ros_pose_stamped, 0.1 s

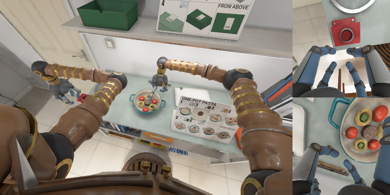R 722 -4 100, -1 1 -100, 42 91 0, 27, tips 0 -23 163, 145 0 158, 0 24 163, -146 0 158. L 476 648 170, 0 0 -100, 50 -87 0, 54, tips 0 37 179, 36 0 179, 0 -36 179, -36 0 179. Base. Camera 111 13 819, 58 9 -81, 15 -99 0
right_pose: {position: {x: 0.7224, y: -0.0044, z: 0.1004}, orientation: {x: -0.213, y: -0.977, z: -0.002, w: 0.007}}
right_gripper: {position: 0.0269}
right_thumb: {thumb_x: 0.0000, thumb_y: -0.0230, thumb_z: 0.1630}
right_index: {index_x: 0.1454, index_y: 0.0001, index_z: 0.1579}
right_middle: {middle_x: 0.0002, middle_y: 0.0235, middle_z: 0.1626}
right_ring: {ring_x: -0.1458, ring_y: -0.0002, ring_z: 0.1578}
left_pose: {position: {x: 0.4756, y: 0.6484, z: 0.1704}, orientation: {x: 0.966, y: 0.259, z: -0.001, w: 0.000}}
left_gripper: {position: 0.0538}
left_thumb: {thumb_x: 0.0000, thumb_y: 0.0369, thumb_z: 0.1787}
left_index: {index_x: 0.0363, index_y: 0.0000, index_z: 0.1787}
left_middle: {middle_x: 0.0000, middle_y: -0.0365, middle_z: 0.1787}
left_ring: {ring_x: -0.0365, ring_y: 0.0000, ring_z: 0.1787}
base: {forward: 0.0000, left: 0.0000, turn_left: 0.000}

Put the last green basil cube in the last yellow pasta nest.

right_pose: {position: {x: 0.7460, y: -0.0470, z: 0.0953}, orientation: {x: -0.306, y: -0.952, z: 0.000, w: -0.001}}
right_gripper: {position: 0.0273}
right_thumb: {thumb_x: 0.0000, thumb_y: -0.0231, thumb_z: 0.1630}
right_index: {index_x: 0.1456, index_y: 0.0001, index_z: 0.1577}
right_middle: {middle_x: 0.0002, middle_y: 0.0237, middle_z: 0.1626}
right_ring: {ring_x: -0.1458, ring_y: -0.0002, ring_z: 0.1580}
left_pose: {position: {x: 0.4754, y: 0.6490, z: 0.1699}, orientation: {x: 0.966, y: 0.259, z: -0.001, w: -0.001}}
left_gripper: {position: 0.0542}
left_thumb: {thumb_x: 0.0000, thumb_y: 0.0369, thumb_z: 0.1784}
left_index: {index_x: 0.0366, index_y: 0.0000, index_z: 0.1784}
left_middle: {middle_x: 0.0000, middle_y: -0.0368, middle_z: 0.1784}
left_ring: {ring_x: -0.0368, ring_y: 0.0000, ring_z: 0.1783}
base: {forward: -0.0001, left: 0.0001, turn_left: 0.000}
